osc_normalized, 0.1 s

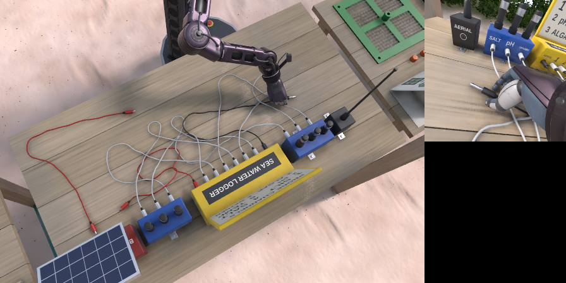R 523 -350 12, 27 25 -93, 68 -74 0, 12, tips 13 22 104, 13 57 105, 5 36 62, -8 34 56, -18 33 50. Base. Camera 516 -1021 1231, -11 30 -95, 87 50 6

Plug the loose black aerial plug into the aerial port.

[0.000, 0.000, 0.000, 0.000, 0.000, 0.000, 0.81, -0.001, 0.033, 0.000, 0.001, -0.027, 0.000, 0.000, 0.000, 0.000, 0.000, 0.000, 0.000, 0.000, 0.000, 0.000, 0.000, 0.000, 0.000]
